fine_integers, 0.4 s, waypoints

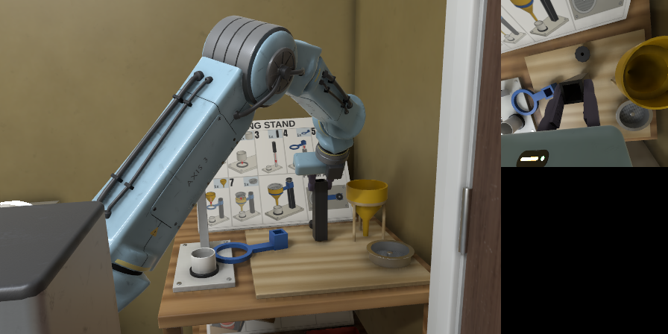R 536 -437 996, 52 -1 -85, -1 -100 0, 28. Base. Camera -346 -194 1258, 97 -8 -23, -9 -99 -5
53595,-43712,99625,30182,-155,8439,2768,0,0,0

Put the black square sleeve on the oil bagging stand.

53436,-42151,104952,30178,-148,8431,1802,0,2,0
